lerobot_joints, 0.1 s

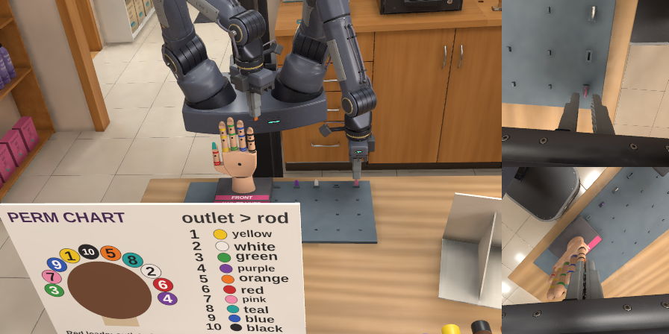R joints -35 33 3 92 -19 69 93, 410 14 1078, 0 0 -100, 72 70 0, 1. L joints -20 45 -42 113 20 28 54, 415 278 863, 0 0 -100, -99 11 0, 16. Torso joints 561. Camera 1580 64 1737, -81 -5 -58, 0 100 -9
{"right_j1.pos": -35.2, "right_j2.pos": 32.8, "right_j3.pos": 3.3, "right_j4.pos": 92.4, "right_j5.pos": -18.9, "right_j6.pos": 68.6, "right_j7.pos": 93.1, "right_grip.pos": 1, "left_j1.pos": -19.7, "left_j2.pos": 45.2, "left_j3.pos": -42.4, "left_j4.pos": 112.5, "left_j5.pos": 19.9, "left_j6.pos": 27.7, "left_j7.pos": 54.2, "left_grip.pos": 15, "t1.pos": 561.1}

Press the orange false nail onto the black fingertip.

{"right_j1.pos": -38.1, "right_j2.pos": 31.6, "right_j3.pos": -2.2, "right_j4.pos": 91.5, "right_j5.pos": -16.1, "right_j6.pos": 69.6, "right_j7.pos": 115.6, "right_grip.pos": 0, "left_j1.pos": -19.6, "left_j2.pos": 45.1, "left_j3.pos": -42.5, "left_j4.pos": 112.5, "left_j5.pos": 19.9, "left_j6.pos": 27.7, "left_j7.pos": 54.2, "left_grip.pos": 15, "t1.pos": 560.9}
